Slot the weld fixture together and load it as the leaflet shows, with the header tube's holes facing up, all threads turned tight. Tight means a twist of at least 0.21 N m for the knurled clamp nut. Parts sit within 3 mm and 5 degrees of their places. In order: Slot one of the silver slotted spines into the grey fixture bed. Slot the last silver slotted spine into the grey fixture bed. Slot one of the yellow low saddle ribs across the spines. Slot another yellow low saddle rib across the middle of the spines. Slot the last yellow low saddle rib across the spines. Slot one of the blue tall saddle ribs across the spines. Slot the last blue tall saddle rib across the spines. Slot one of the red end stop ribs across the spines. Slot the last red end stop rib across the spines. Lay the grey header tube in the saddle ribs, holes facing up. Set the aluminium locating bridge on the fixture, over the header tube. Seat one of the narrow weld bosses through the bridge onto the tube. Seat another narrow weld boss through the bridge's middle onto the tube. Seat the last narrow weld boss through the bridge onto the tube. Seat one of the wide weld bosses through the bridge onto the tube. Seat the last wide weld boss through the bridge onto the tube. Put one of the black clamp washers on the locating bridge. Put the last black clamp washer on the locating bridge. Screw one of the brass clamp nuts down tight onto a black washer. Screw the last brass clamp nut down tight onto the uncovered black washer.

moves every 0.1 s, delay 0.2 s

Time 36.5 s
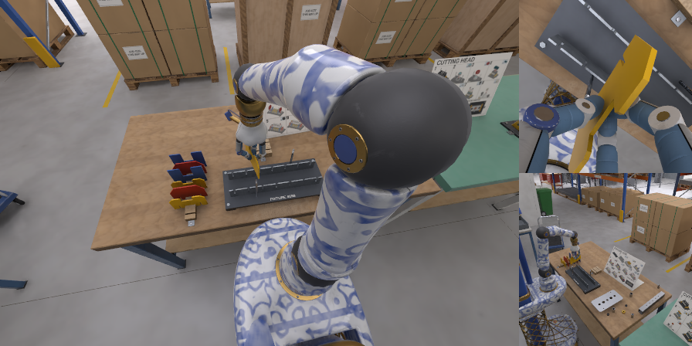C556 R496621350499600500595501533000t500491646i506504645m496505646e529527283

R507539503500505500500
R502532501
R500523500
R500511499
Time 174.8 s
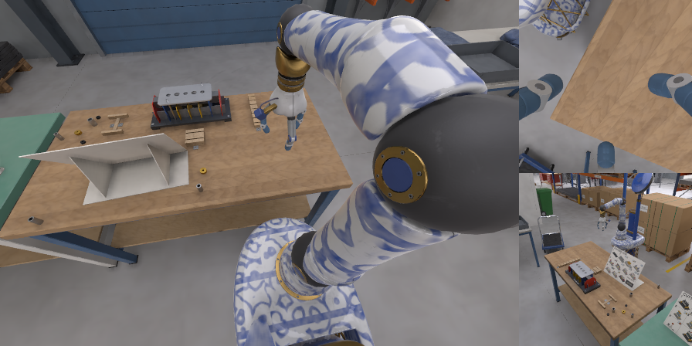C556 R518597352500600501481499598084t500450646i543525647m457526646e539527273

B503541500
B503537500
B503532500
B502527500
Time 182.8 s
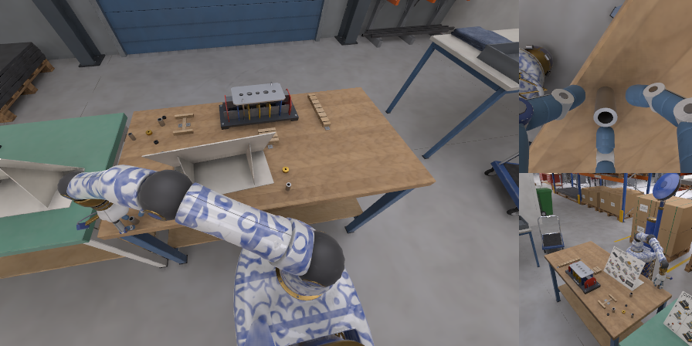C556 R383668312500600500473500596042t500471646i525515647m475514647e458580293

Rt500503500i497498500m503499500
Rt500505500i495497500m505497500
hold
Rt500505500i495497500m505497500
Rt500505500i495497500m505497500
Rt500505500i495497500m505497500
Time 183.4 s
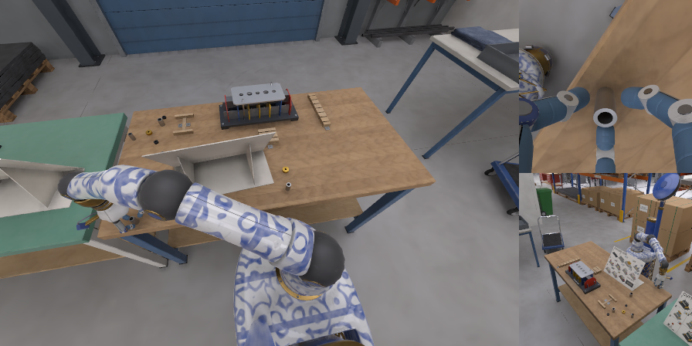C556 R383668312500600500473500596032t500476646i521512647m479512647e458580293

Rt500505500i495497500m505497500
Rt500505500i495497500m505497500
Rt500505500i495497500m505497500
Rt500499500i499499500m503498500
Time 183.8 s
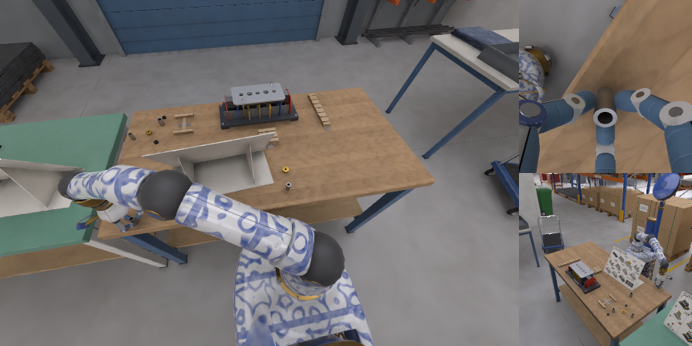C556 R383668312500600500473500596019t500482647i515509647m485509647e458580293

Rt500506497i492495495m508495495
Rt500512494i484491490m516491490
R500498500t500517491i479488486m520489486
R501490500m519490488
R504481501t500515492
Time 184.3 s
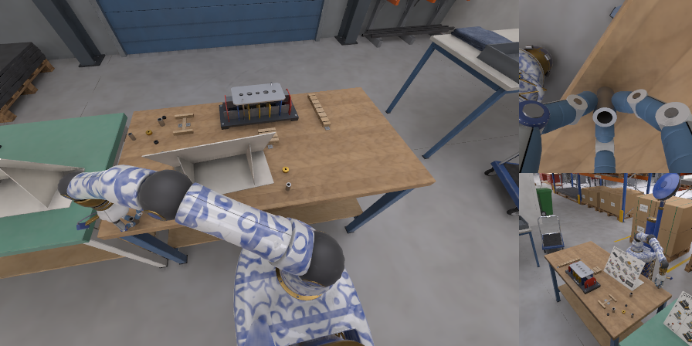C556 R383668312500600500473500596014t500484646i513507647m487506646e458580293

R513473502
R523468503
R534466504
R542467505
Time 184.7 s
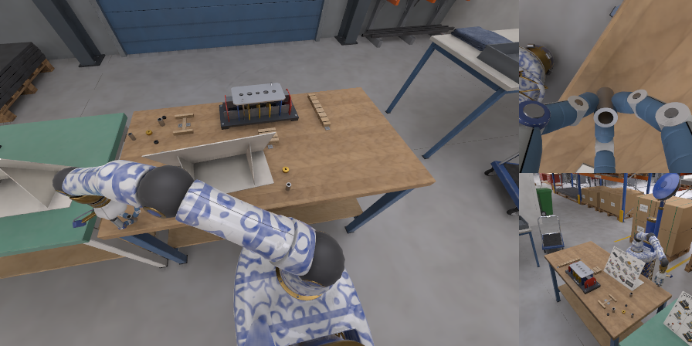C556 R385662312500600500473500596013t500485646i513507647m488506646e461574293

R547469506
R549471506m519492489
R551472507
R551473508
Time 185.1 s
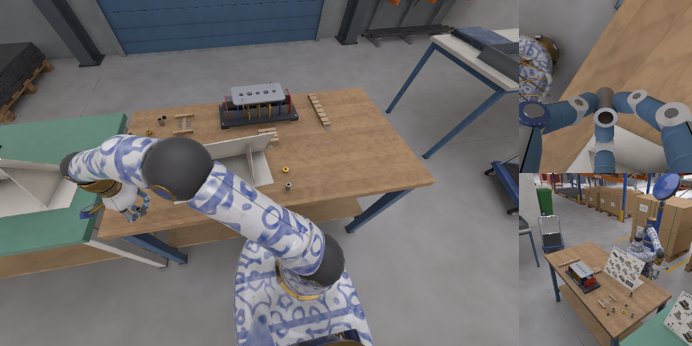C556 R401649314499600500473499596013t500485646i513507647m488506646e474555293

R551475508
R551476509
R552476510
R552476511
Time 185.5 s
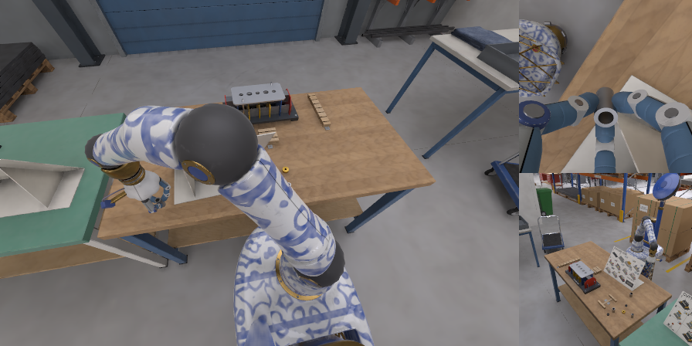C556 R422638317499600500473499596013t500485646i513507647m488506646e491540290

R551477512
R551477513
R550478514
R551478515
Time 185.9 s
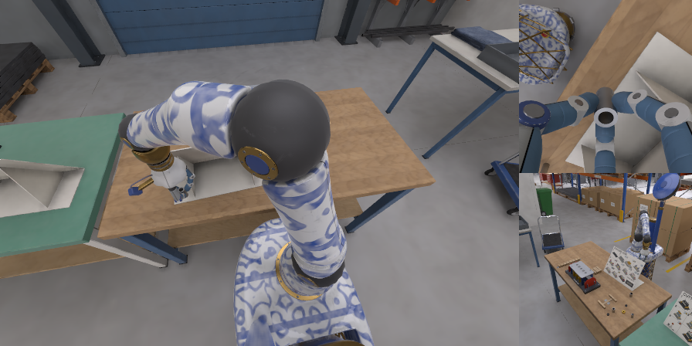C556 R443628322499600500473499596013t500485646i513507647m488506646e508532286

R550478516
R550478518
R550479519
R550480520
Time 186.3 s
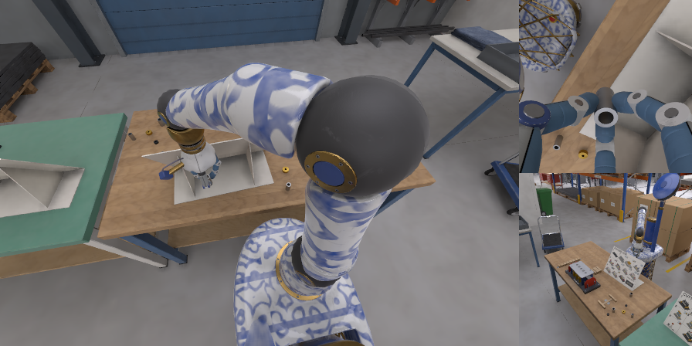C556 R464619328499600500473499596013t500485646i513507647m488506646e523527280

R549481522i480487486m519492489
R549482523
R549484525
R549485525
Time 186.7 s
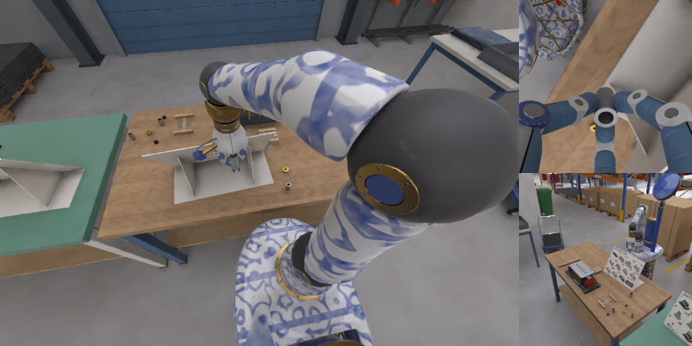C556 R484611337499600500473499596013t500485646i513507647m488506646e532526274

R549486527
R549488528
R549492529
R549495530
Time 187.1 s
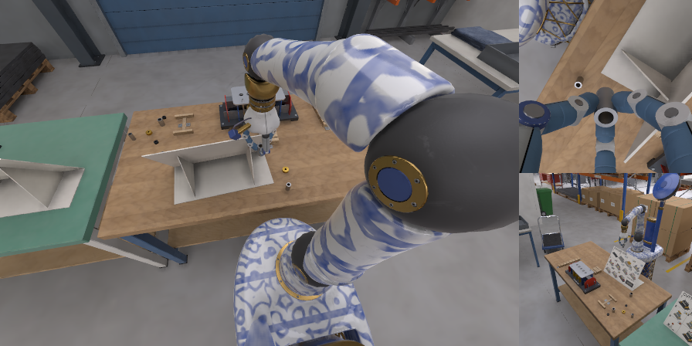C556 R504605347499600500473499596013t500485646i513507647m488507646e535526273

R548501530
R546508529500500499500
R541518526
R534526522
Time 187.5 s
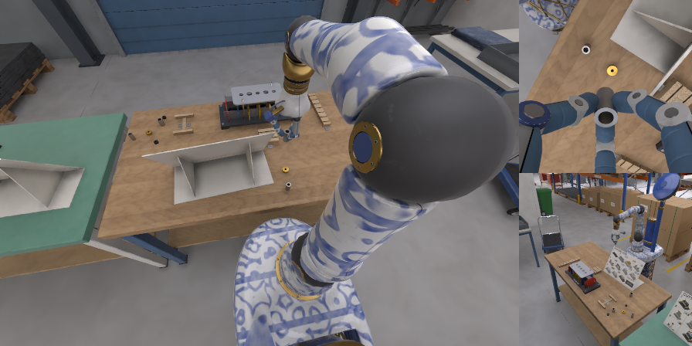C556 R524603360499600500473500596013t500485646i513507647m488507646e533527280

R524532515
R514535509
R506531504
R502524501
